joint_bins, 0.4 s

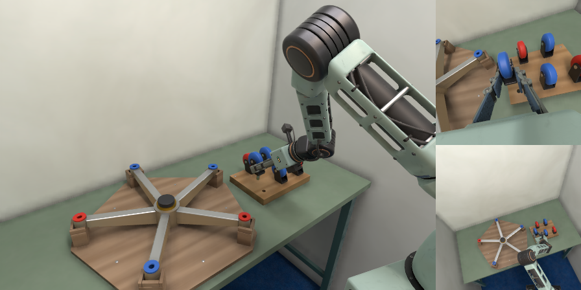R joints -41 50 -47 126 141 51 49, 613 66 129, 73 23 -65, 31 -95 1, 33. Torso joints 354. Base. Camera -143 488 647, 84 -29 -46, -32 -95 1

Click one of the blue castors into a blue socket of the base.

112 117 136 92 111 75 164 0 129 128 128 128
